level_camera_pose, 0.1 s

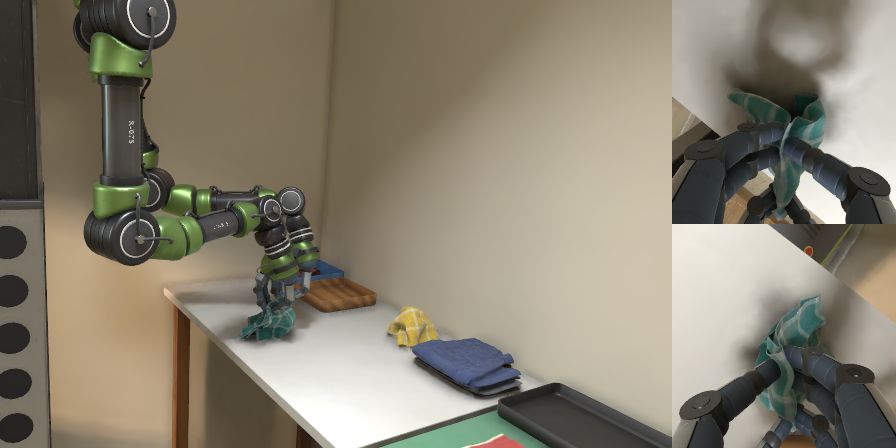R -123 485 1362, -17 94 29, -90 -27 35, 0, tips 0 -10 145, 12 5 146, -12 6 147. L -97 486 1435, -30 95 -9, 90 25 -36, 0, tips 0 8 142, 12 -9 145, -12 -9 144. Base. Camera 1376, 1 20 98, 100 -6 0
R469621590483594529410473535000t500500500i500500500m500500500 L476621609470595491590525464000t500500500i500500500m500500500 B500500500

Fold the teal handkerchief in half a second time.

R473624589481594530411471535000t500523488i500483491m500481490 L479624607468595492590527465000t500482490i500515493m500514493
